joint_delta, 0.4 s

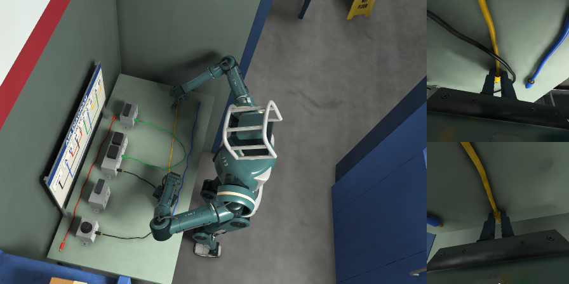R joints 93 68 -125 100 -122 76 -50, 413 -494 15, 3 -51 -86, 100 6 0, 13. L joints 84 32 -117 119 60 -96 164, 361 206 15, 18 48 -86, -94 34 0, 14. Torso joints 462. Base. Camera 268 835 1910, -5 -49 -87, -97 -18 15

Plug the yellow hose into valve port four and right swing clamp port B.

R498499500496500493499487 L499502500498501505495511 B500500500
